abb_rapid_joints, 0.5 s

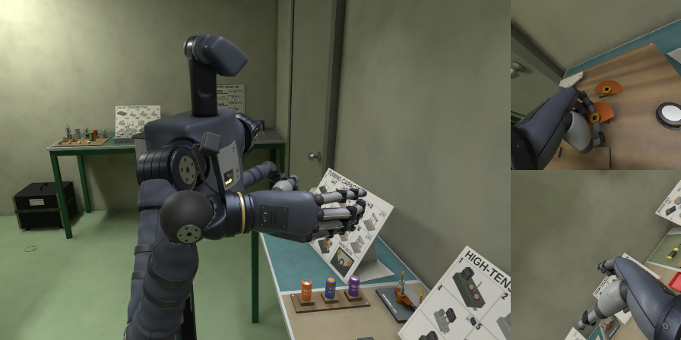R joints 13 36 44 129 91 -77 74, 423 -315 510, 32 95 -4, 95 -32 -1, 96, tips 15 -12 123, 21 106 124, 4 106 125, -13 107 122, -28 104 102. L joints -28 19 74 85 54 -59 -23, 139 705 18, 12 -4 -99, -66 -75 -5, 8, tips 17 -30 106, 18 -63 108, 6 -44 68, -10 -40 60, -21 -40 54. Torso joints 837. Base. Camera 489 -833 711, -32 89 -32, 94 33 0
T_ROB_R: MoveAbsJ [12.8,36.0,44.4,129.5,90.9,-77.3,74.4], vmax, fine, tool0;
T_ROB_R: g_MoveTo 96.0;
T_ROB_R: Set_thumb [14.9,-12.0,123.1];
T_ROB_R: Set_index [21.1,105.6,124.2];
T_ROB_R: Set_middle [3.9,106.3,125.3];
T_ROB_R: Set_ring [-12.5,106.7,121.6];
T_ROB_R: Set_little [-28.1,104.3,102.2];
T_ROB_L: MoveAbsJ [-28.1,19.3,73.5,85.3,53.8,-59.5,-23.3], vmax, fine, tool0;
T_ROB_L: g_MoveTo 8.1;
T_ROB_L: Set_thumb [17.4,-30.2,106.4];
T_ROB_L: Set_index [17.8,-62.7,107.7];
T_ROB_L: Set_middle [6.3,-43.7,67.7];
T_ROB_L: Set_ring [-9.8,-40.4,59.9];
T_ROB_L: Set_little [-21.2,-39.6,54.1];
Set_torso [837.1];
Set_base [0.0,0.0,0.0];

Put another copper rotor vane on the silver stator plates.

T_ROB_L: MoveAbsJ [-29.0,19.6,74.2,87.4,53.8,-61.1,-21.6], vmax, fine, tool0;
T_ROB_L: g_MoveTo 0.0;
T_ROB_L: Set_thumb [17.4,-35.4,103.7];
T_ROB_L: Set_index [18.8,-55.5,104.5];
T_ROB_L: Set_middle [6.3,-44.8,63.2];
T_ROB_L: Set_ring [-9.8,-41.4,56.9];
T_ROB_L: Set_little [-21.4,-41.0,51.0];
